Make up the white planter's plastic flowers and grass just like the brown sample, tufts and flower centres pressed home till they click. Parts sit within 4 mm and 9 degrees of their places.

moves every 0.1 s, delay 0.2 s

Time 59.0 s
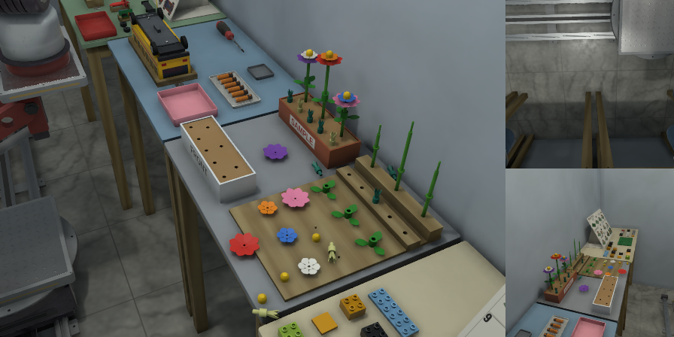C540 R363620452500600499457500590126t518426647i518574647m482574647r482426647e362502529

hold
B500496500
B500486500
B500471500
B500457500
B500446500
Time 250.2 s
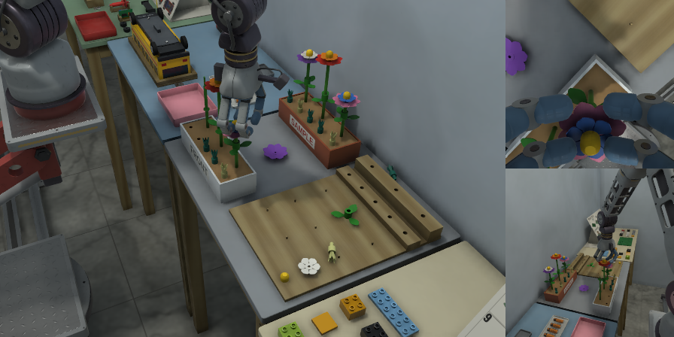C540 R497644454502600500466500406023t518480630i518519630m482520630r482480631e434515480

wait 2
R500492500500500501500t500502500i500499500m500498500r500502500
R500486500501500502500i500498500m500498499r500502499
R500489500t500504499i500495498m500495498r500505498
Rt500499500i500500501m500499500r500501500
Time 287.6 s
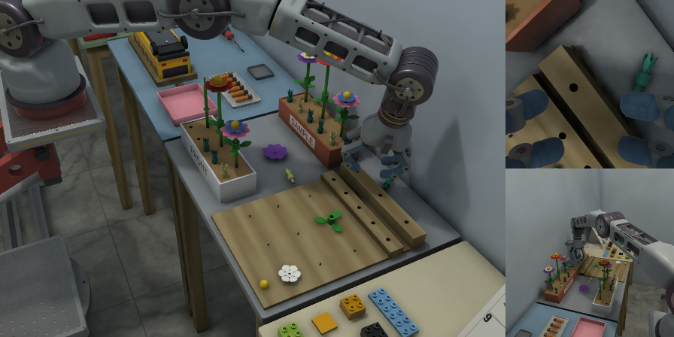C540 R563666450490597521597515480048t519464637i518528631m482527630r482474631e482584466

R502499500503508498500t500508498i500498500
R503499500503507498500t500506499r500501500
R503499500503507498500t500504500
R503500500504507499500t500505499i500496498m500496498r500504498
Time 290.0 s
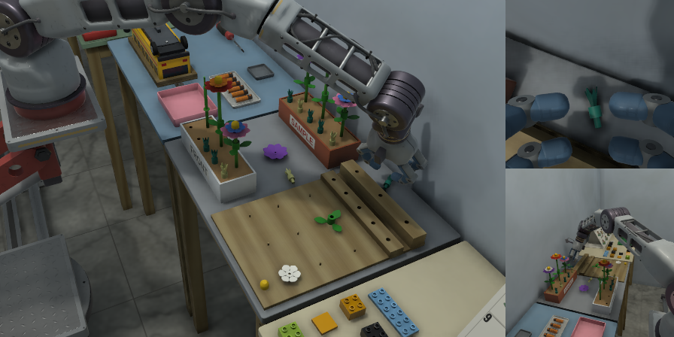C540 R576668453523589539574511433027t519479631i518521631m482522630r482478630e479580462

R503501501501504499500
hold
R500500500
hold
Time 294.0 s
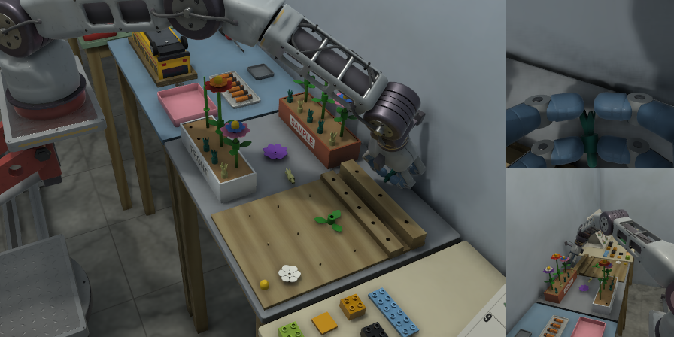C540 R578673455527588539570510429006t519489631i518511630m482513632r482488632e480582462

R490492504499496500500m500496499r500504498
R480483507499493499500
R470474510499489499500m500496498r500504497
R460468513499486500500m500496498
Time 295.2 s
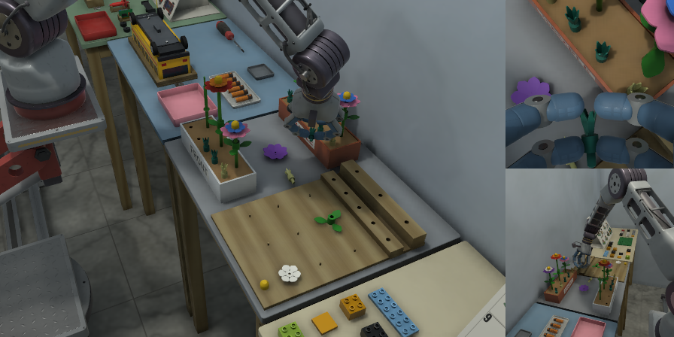C540 R529659475503590543599503487006t519489631i518511630m482512631r482488631e461539472

R458524543499480499500
R463524542499482499500r500507496
R468522539499485499500
R474517531500488499500m500494496
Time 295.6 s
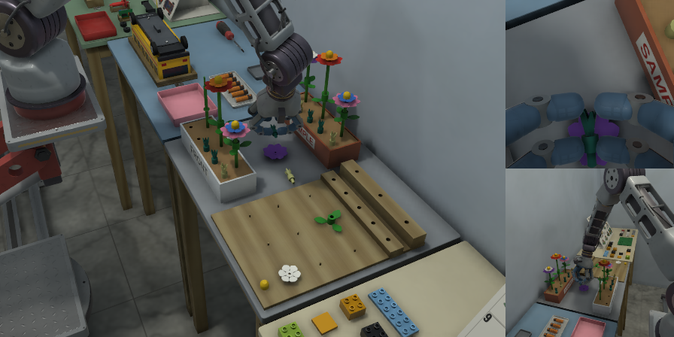C540 R512668490494591541599501513006t519489631i518511630m482512631r482488631e460536478

R482512522500491500500m500493496r500507495
R490507512500495500500
R496503506500498500500r500508495
hold
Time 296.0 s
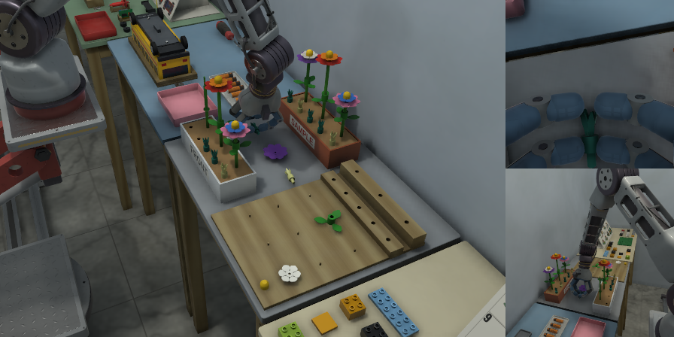C540 R503675502488591539596500529006t519489631i518511630m482512631r482488631e462536485

hold
Rm500492496
R500503499r500509495
R500509499
R501513500
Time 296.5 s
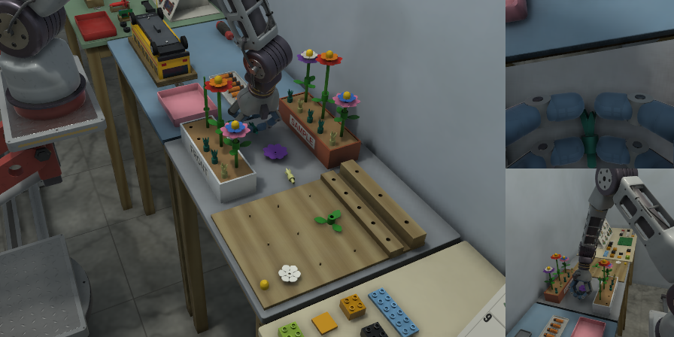C540 R502675503488591539596500529006t519489631i518511630m482512631r482488631e462536486

R501515500499500500500
R501511500m500491496r500510495
R500505500
Rm500491496
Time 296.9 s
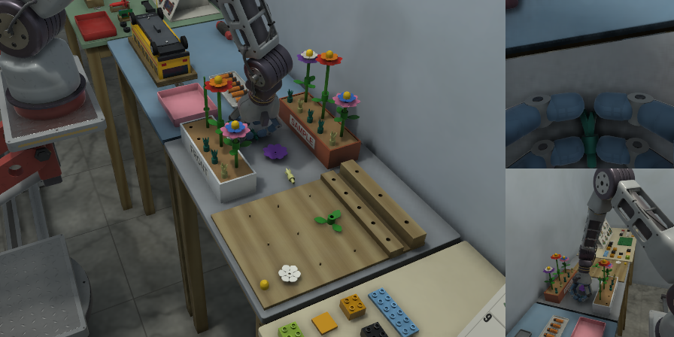C540 R503681503488591539596500529006t519489631i518511630m482512631r482488630e465540486

hold
Rr500511495
Rt500496500i500504500m500495496r500507496
Rt500493500i500507500m500499496r500502496
R500502500m500500496r500501496
Rm500501497r500500497
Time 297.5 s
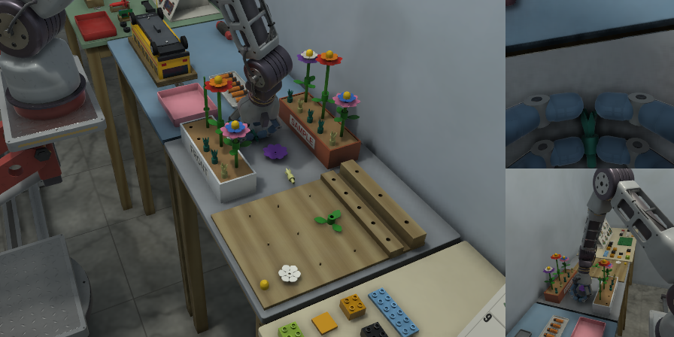C540 R503681503488592538596500529010t519487631i518513630m482512630r482488630e465540486

Rm500502499r500499499
Rm500503500r500498500
Rm500503502r500497501
Rm500503503r500495503
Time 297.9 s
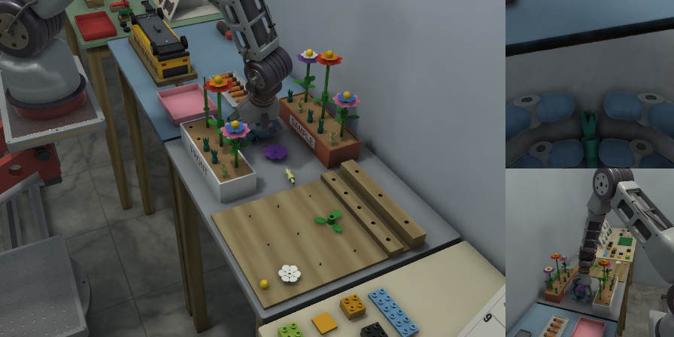C540 R503681503488592538596500529020t519482631i518518630m482514627r482487627e466540486

Rm500503503
hold
hold
R500491500
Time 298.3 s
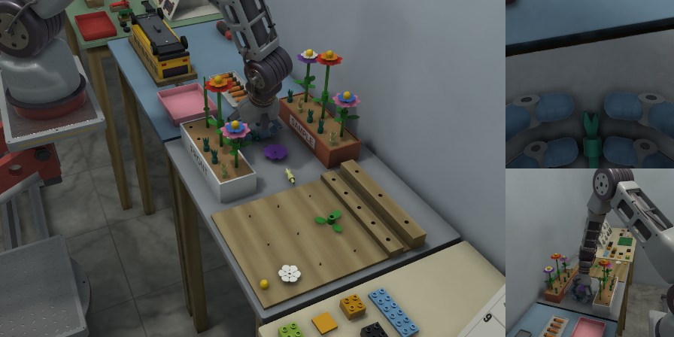C540 R503681503488592538596500529020t519482631i518518630m482518630r482482630e466540486

R500479500
R500465500
R500456500
R500449500
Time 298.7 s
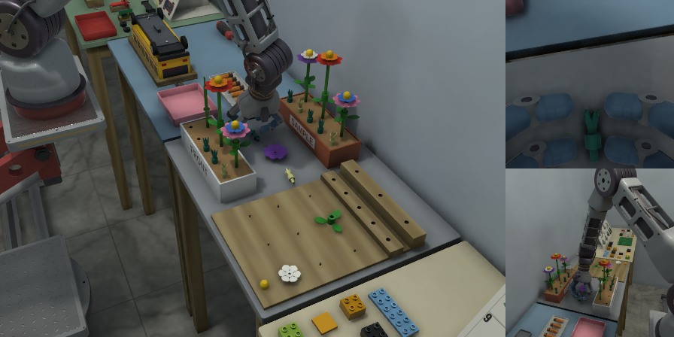C540 R503675503488592538596500529020t519482631i518518630m482518631r482482630e463538486

R500449500
R500458500
R500472500
R501487500
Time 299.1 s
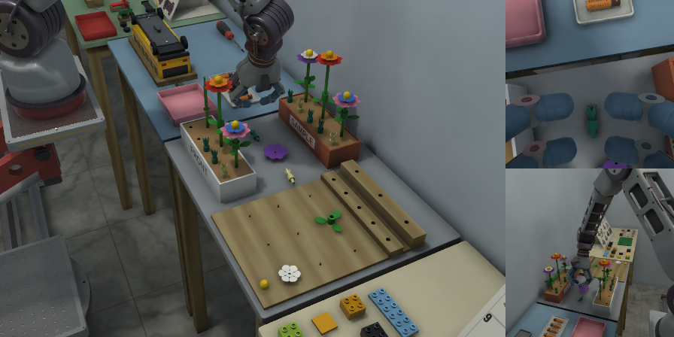C540 R502654502488592538596500529020t519482631i518518630m482518631r482482630e451525488

R500496500
R500500500
hold
B500501500
B500507500
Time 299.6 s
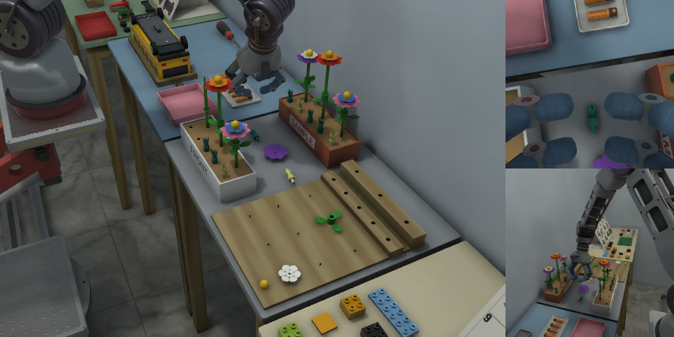C540 R502649503488592538596500529020t519482631i518518630m482518631r482482630e447522489

B500518500
B500532500
B500543500
B500553500
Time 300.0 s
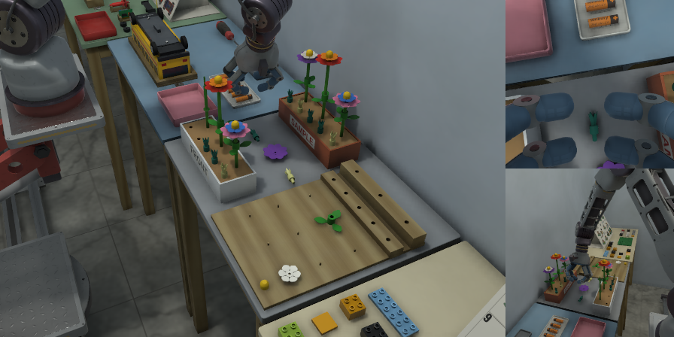C540 R500649509488591539596500529020t519482631i518518630m482518631r482482630e444522495

B500560499
B500564499
B500565499
B499564500
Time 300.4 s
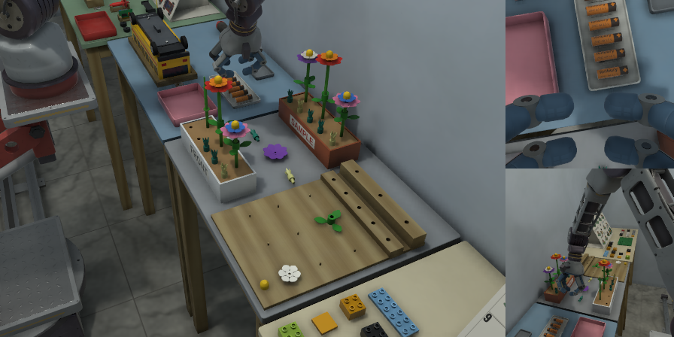C540 R489649531488592538596500529020t519482631i518518630m482518631r482482630e434522517

B499560500
B500553500
B501543500
B500532500
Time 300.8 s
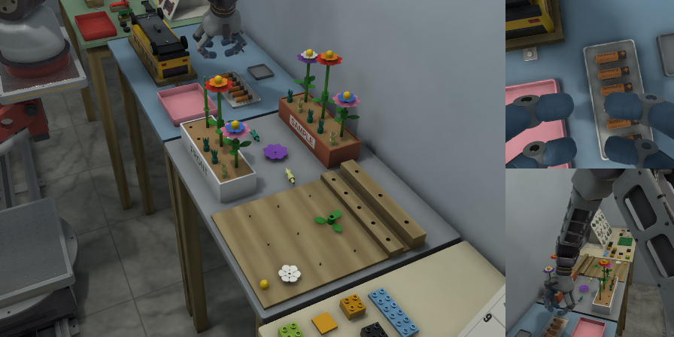C540 R479649554488592538596500529020t519482631i518518630m482518631r482482630e423522540

B499520500
hold
hold
hold
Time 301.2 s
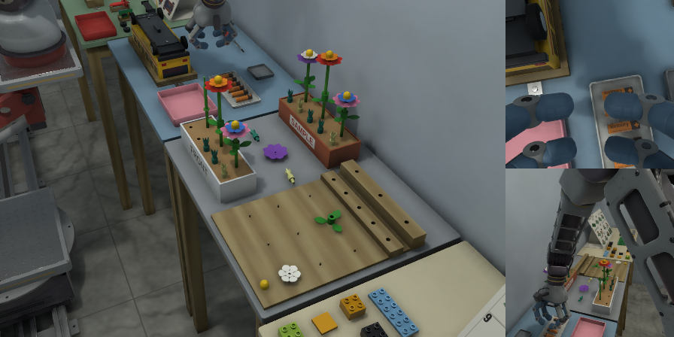C540 R474649563488592538596500529020t519482631i518518630m482518631r482482630e419522549

hold
hold
R504502493499500500500t500499500i500501500r500499500
R508504483498500499500
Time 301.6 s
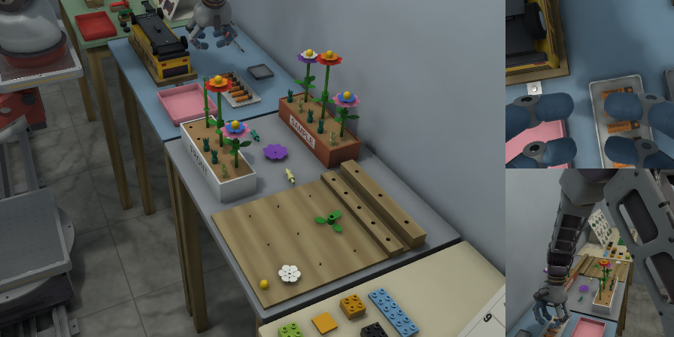C540 R475649562488592538596500529020t519482631i518518630m482518631r482482630e419522549

R514506471497500499500
R520508462495501498500
R524511454494501498500
R526510449493500498500
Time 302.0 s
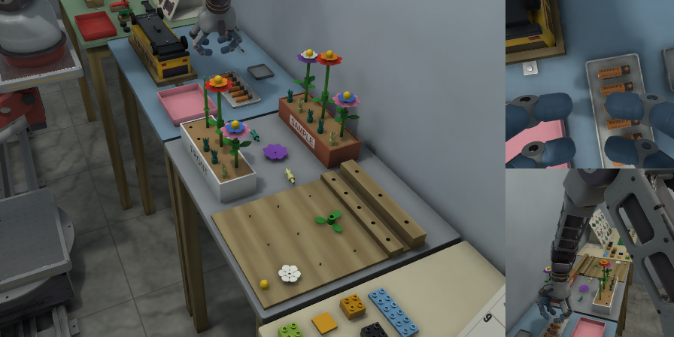C540 R480652551490593534596500529022t519481631i518519631m482518631r482481630e423525544

R527511446493500498500
R527511446493501498500
R527511446493501498500
R527511447493500498500
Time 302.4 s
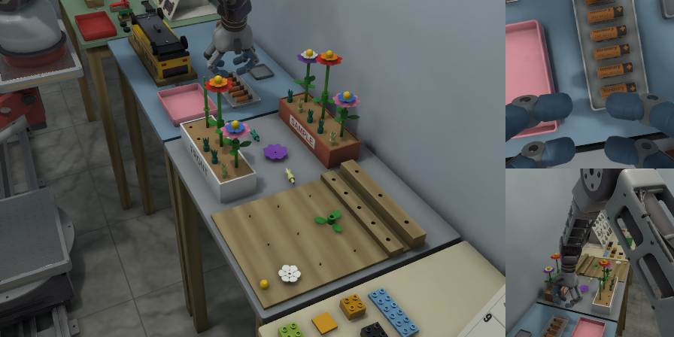C540 R491656528492596526596500528022t519481631i518519631m482518631r482481630e429533535

R527511447493500498500
R527512446493501497500
R527512446493501497500
R527513447493500498500
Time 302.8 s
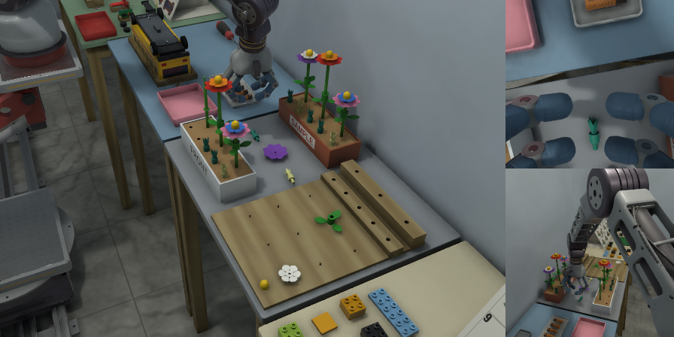C540 R501660508494598518596501528022t519481631i518519631m482518631r482481630e433542528

R527515447492500498500
R527516448492501497500
R525515452493501497500
R521514459495500498500
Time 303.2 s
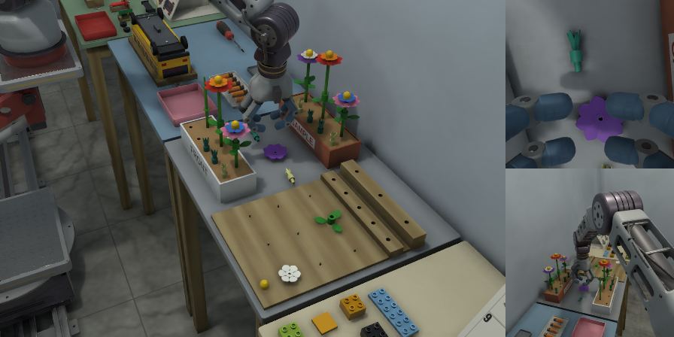C540 R514667482498600506596501527022t519481631i518519631m482518631r482481630e441560516

R516511470496500499500
R511507480497500499500
R505503490
R502501497499500499500
